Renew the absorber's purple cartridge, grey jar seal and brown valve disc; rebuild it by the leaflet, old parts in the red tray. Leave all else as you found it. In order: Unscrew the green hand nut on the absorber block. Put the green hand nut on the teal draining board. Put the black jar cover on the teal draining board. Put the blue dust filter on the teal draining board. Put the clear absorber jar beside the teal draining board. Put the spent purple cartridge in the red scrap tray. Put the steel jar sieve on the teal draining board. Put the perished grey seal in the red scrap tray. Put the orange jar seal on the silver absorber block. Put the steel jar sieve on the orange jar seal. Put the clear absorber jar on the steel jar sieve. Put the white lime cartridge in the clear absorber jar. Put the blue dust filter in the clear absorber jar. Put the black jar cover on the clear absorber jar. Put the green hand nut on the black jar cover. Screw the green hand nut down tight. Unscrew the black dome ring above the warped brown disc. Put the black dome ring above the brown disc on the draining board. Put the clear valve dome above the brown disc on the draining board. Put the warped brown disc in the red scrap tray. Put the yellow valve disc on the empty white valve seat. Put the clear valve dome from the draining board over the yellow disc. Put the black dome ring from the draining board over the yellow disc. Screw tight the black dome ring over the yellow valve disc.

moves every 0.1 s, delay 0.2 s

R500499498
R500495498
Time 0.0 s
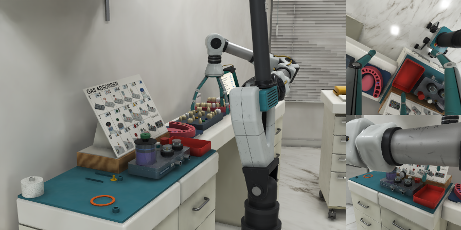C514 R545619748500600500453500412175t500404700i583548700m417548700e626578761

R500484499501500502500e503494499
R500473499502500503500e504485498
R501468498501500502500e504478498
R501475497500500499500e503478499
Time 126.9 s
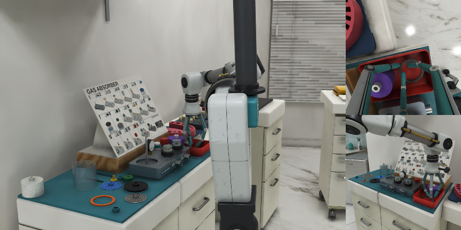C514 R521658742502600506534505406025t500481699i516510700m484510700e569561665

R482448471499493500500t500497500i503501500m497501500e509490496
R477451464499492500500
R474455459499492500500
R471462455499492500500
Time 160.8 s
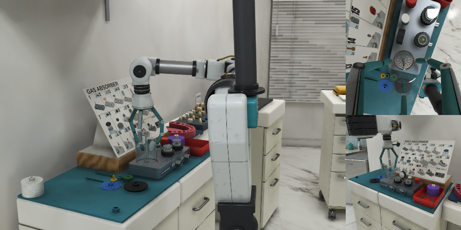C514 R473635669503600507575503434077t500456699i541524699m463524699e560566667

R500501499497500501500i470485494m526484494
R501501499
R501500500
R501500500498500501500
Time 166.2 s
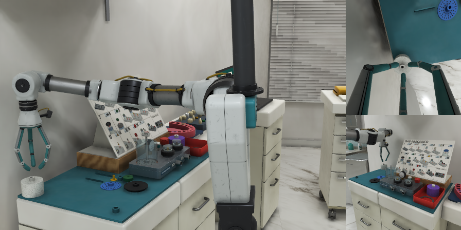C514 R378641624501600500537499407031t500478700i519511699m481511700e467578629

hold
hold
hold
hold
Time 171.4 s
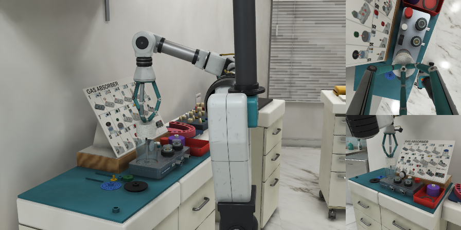C514 R474611671500600500575500434013t500488698i511507699m488506700e559565667

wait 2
R500499498t499518494i476488489m527484487
R501501498
R501503498
R501504499
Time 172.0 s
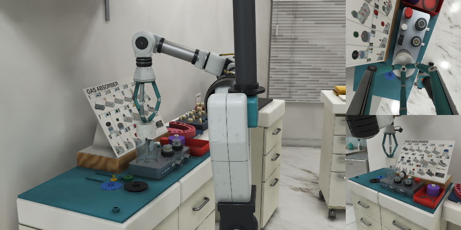C514 R474611671500600500575500434013t500488699i511507699m488506700e558565668

R501505499
R501505499
R501505498
R501505498
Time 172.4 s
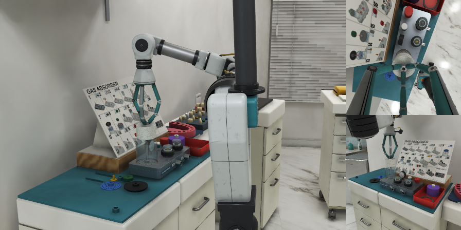C514 R474613671500600500575500434013t500488699i511507699m488506700e559565667

R501505498
R501504499
R501504499500499501500t499518494m528484486
R501504498
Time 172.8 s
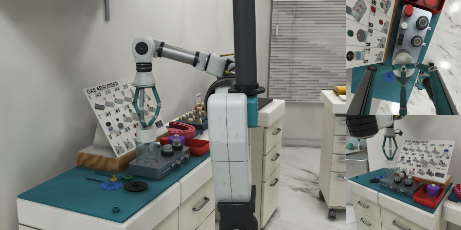C514 R474616671500600500575500434013t500488699i511507699m488506700e560565667

R501505498
R501504498500500500500
hold
hold
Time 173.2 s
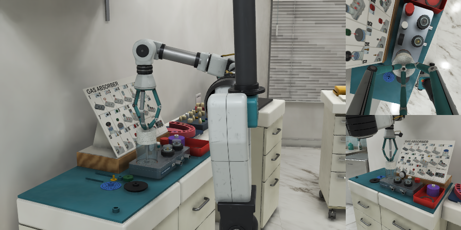C514 R474618671500600500576500435013t500488699i511507699m488507699e561565667

hold
R501510499
R501521499
R502532499
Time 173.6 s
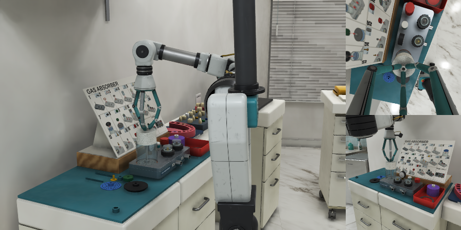C514 R474619671500600500575500434013t500488699i511507698m488506699e561565667

R504540500t500520492i480487491m529486487
R503548500
R503554501
R497502505499500499500t500521495i480489495m528487491
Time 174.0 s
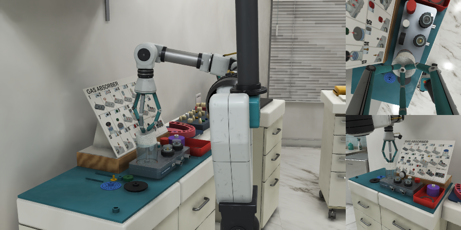C514 R473621670496600501575504434012t500487697i508505694m486505697e562564667

hold
hold
hold
Ri479485490m529484487
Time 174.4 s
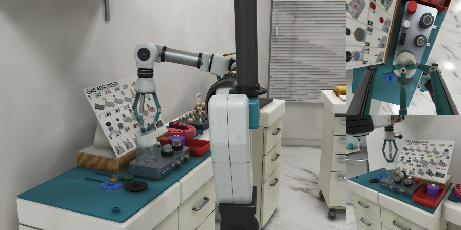C514 R473621671496600501575503434012t500489698i508507696m486507699e563565667

hold
R500497497 B500500500
R500497497t500517493i477485489m528482487
hold
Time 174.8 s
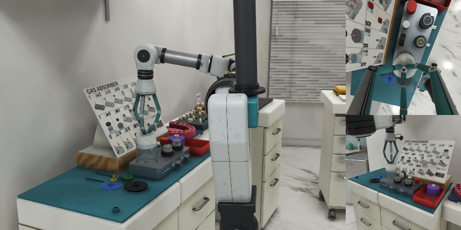C514 R473623672497600500575502434013t500490698i510507698m487508700e563565667

hold
R501498498500500500500
Ri476487489m527482487
hold
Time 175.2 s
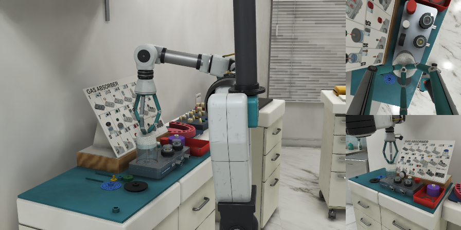C514 R473622671497600500575502434013t500489698i510507698m487508700e563564667

hold
hold
Rt500510497i487492495m516490494
Rt500501500i499499500m502499500
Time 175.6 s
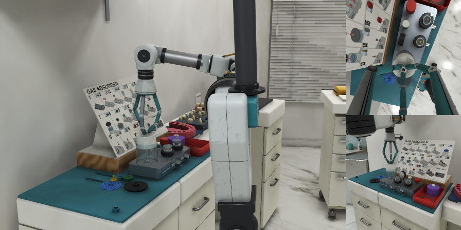C514 R473623671497600500575502434013t500489698i509508698m486507700e563564667

Rt500499500i501500500m499500500
Rt500499500i501501500m499501500
Rt500498499i501501499m499501499
Rt500497500i502501500
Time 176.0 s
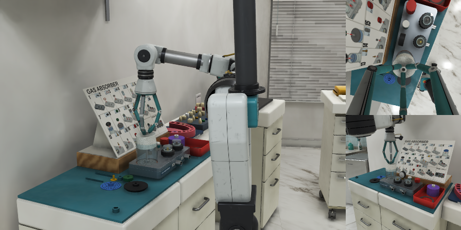C514 R473622671497600500575502434017t500487699i511509698m484508700e563564667

Rt500496501i503500501
Rt500497501i503500501
Rt500497501i503500501
hold
hold
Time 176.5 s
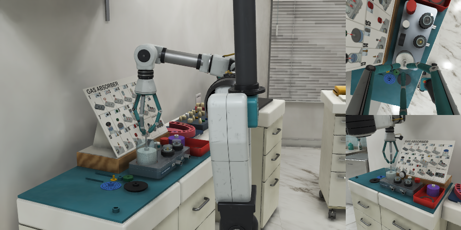C514 R473622671497600500575502434023t500482699i514509699m484509699e563564667

R499492499501500501500
R497486498501499501500
R491485492501496500500
R486491484500492499500t500497500i503501500m498501500
R479505476500490499500i504502500m498502500
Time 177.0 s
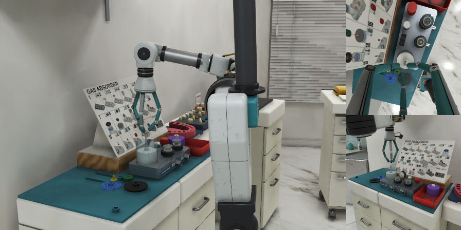C514 R473620671496600501576503435023t500482700i515509699m484509699e563564667

R474518470500489499500
R471530466500489500500
R469537465500488500500
R470541465500488500500
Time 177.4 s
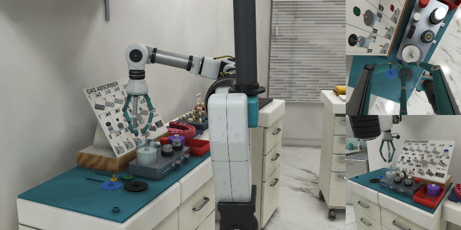C514 R465623663498600501583502444030t500479700i519511699m482511700e555567668

R470542465500489499500
R471541466500489500500
R473540468500489500500
R477535472500488500500
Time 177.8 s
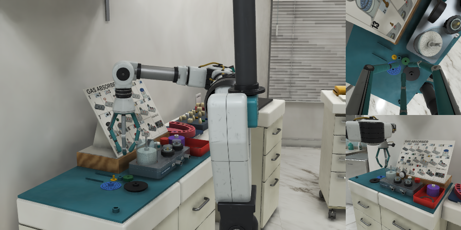C514 R454638650499600500590501457030t500479700i519511699m482511700e543573669

R480529476500488500500
R484521480500489500500
R488515485500490500500
R493508490500493500500
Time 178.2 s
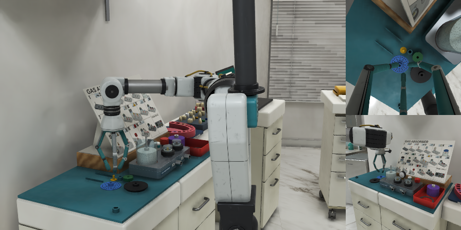C514 R445651641500600500596500471030t500479700i519511699m482511700e531579667

hold
hold
hold
hold
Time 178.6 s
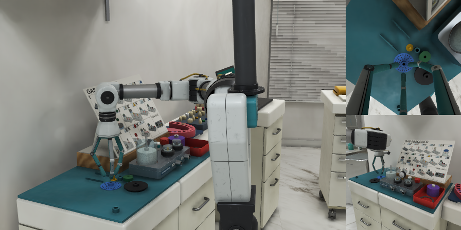C514 R443654638500600500598500478030t500479700i519511699m482511700e527582666

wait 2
R501508500
R502518501t500503500i498499500m502498500e502501500
R502522500t500505500i496498500m504497500
R501518500t500505500m504497500
R501510499t500505500i497498500m504498500
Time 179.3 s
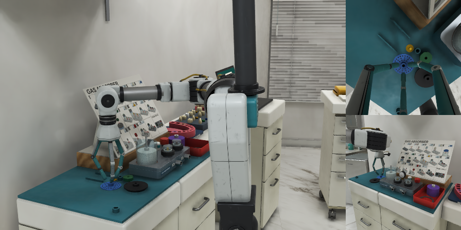C514 R443658638500600500598500478027t500481700i518511699m483510700e527582666

R501504499t500505500i497498500m505498500
Rt500505500i497498500m504498500
Rt500500499i497498501m500499500
Rt500504498i497498499m504497498
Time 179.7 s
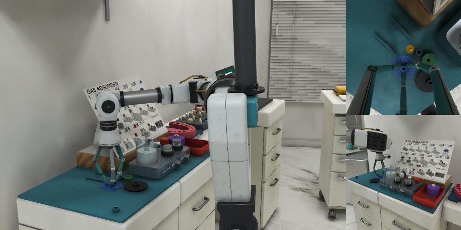C514 R443662638500600500598500478017t500487700i514508699m487508700e527583666

Rt500509496i491495496m511493495
Rt500511497i489494495m514492495
hold
hold
Ri489494496
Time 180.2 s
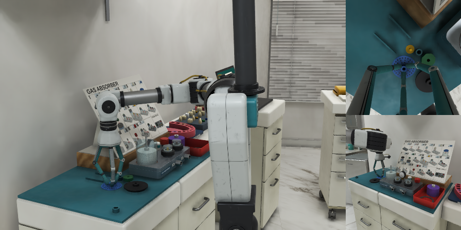C514 R443662638500600500598500478014t500488699i513507699m488508699e528583666

Rm513491495
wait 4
R501493498
R501485499500499500500
R501473500500497500500i488495496
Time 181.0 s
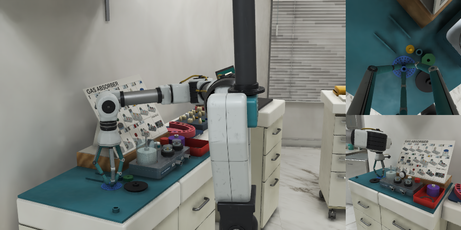C514 R443662638500600500598500478014t500488699i513507699m488508699e528583666

R503462502500494500500
R507453505500493500500
R512447510500492500500
R518446515500492500500
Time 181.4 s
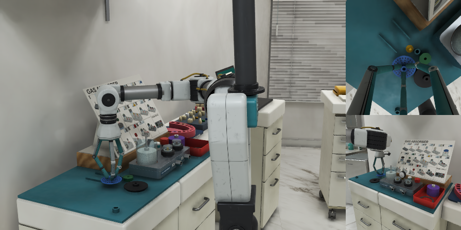C514 R443654639500600500598500482014t500488699i512507699m488508700e528581667

R522448520500492500500
R526453525500492499500
R530457528500492499500
R533462532500492500500
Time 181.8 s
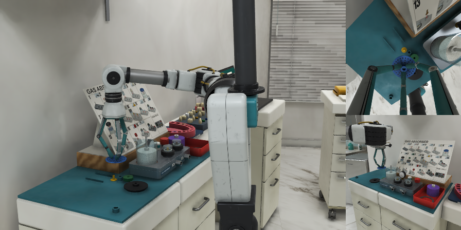C514 R448636644499600500600501491014t500488699i512508699m488508700e534575668

R536467534500492500500
R537475535501492500500
R536483534501492499500
R532494531500492499500
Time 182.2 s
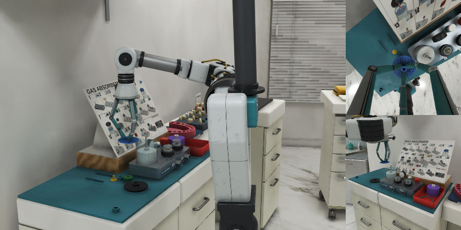C514 R460622656499600500600501502014t500488699i512508699m488508700e546570669

R526503525500492499500
R518510516500493500500
R510513508501493500500
R505509503501495500500
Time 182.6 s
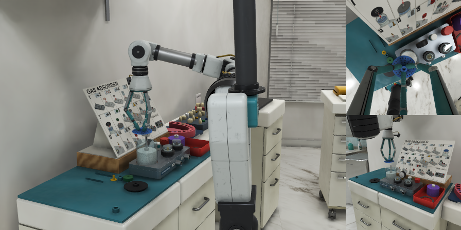C514 R471619668500600500599500512014t500488699i512508699m488508700e558566668

hold
R501500499
hold
hold
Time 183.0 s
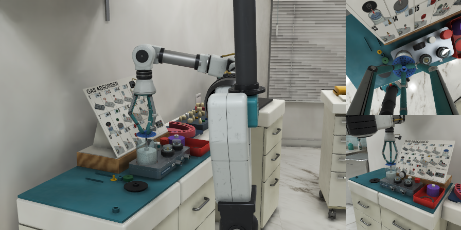C514 R474623671500600500598500518014t500488699i512508699m488508700e562565667

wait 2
R501499499
R501502499t500508498i488495496
R501504499
R501505498
R501505498
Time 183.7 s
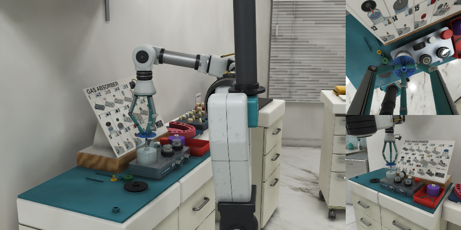C514 R474623671500600500598500518014t500488699i512508699m488507700e562565667

R501506498
R500506499
R500505499
R500505499
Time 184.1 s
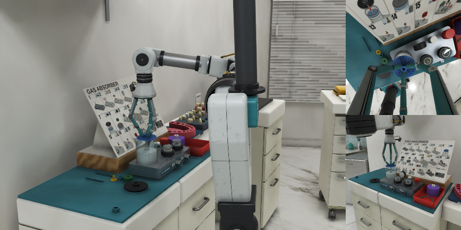C514 R474626671500600500598500518014t500488699i512508699m488507700e562564667

R501505498
R501505498m515492494
R501505498
R501505499
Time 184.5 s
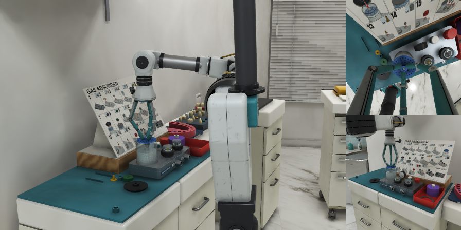C514 R474629671500600500598500518014t500488699i512508699m488507700e562564667

R501506499
R501506499
R500505498
R500504498
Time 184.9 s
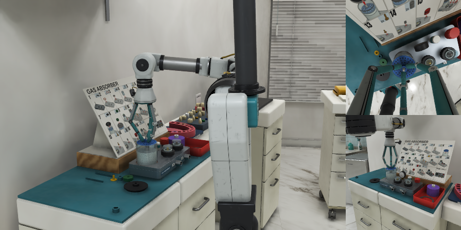C514 R474631671500600500598500518014t500488699i512508699m488508699e563564667

hold
R501501499
R501499499
hold
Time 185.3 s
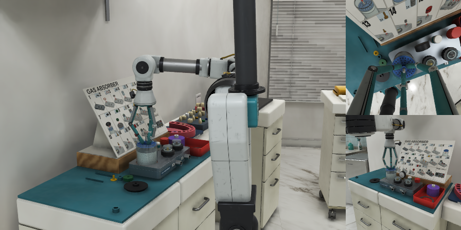C514 R473633671500600500598500518014t500488699i512508699m488508699e563564667

hold
R501503498
R501507498
hold
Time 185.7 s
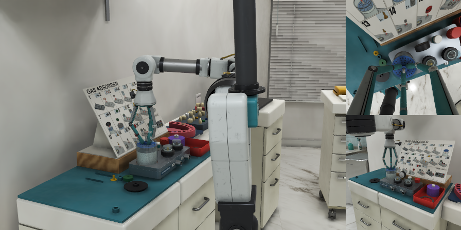C514 R474633671500600500598500518014t500488699i512508699m488508699e563564667

R500502499
hold
hold
R501499498
Rt499506498i492496497m511493496
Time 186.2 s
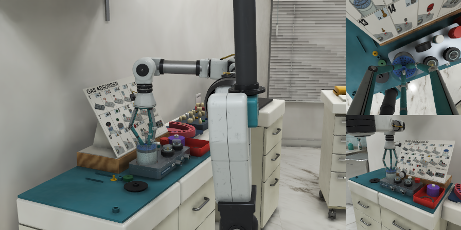C514 R473635671500600500598500518014t500488699i512508699m488508699e563564667

Rt500502499i497499499m504498499
Rt500499500i501500500m499500500
Rt500499500i501501500m499501500
Rt500498500i501501500m498501500
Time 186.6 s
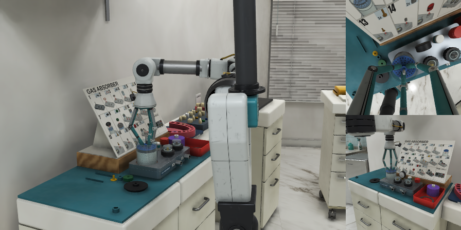C514 R474635671500600500598500518015t500488699i513508699m488508700e563564667

Rt500498500i502501500m498501500
Rt500493500i504502500m496502500
Rt500494500
Ri502501500
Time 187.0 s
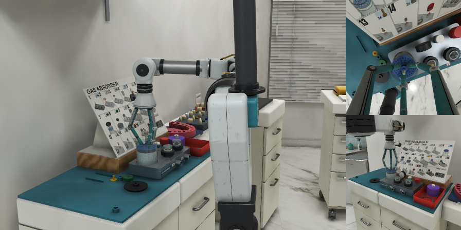C514 R474635671500600500598500518020t500485699i514509699m485509700e563564667

hold
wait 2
R501488499
R501478499
R500469499
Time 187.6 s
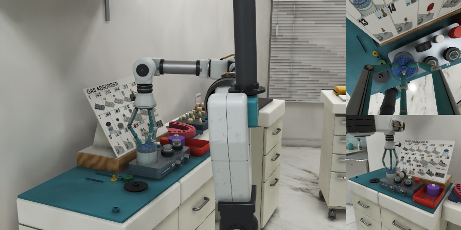C514 R474635671500600500598500518028t500480699i518511699m482511700e563564667

R500468497499499500500
R498471488500496500500
R495479476500493500500t500497500i503501500m498501500
R492494462500491500500t500495500i504502500m496502500
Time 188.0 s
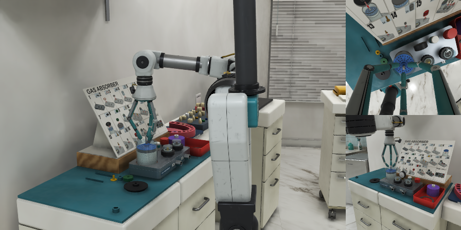C514 R473627670500600500598500519028t500480699i518511699m482511700e562564667

R490509452500490500500
R489524447500489500500
R489534448500489500500
R490541452499489500500
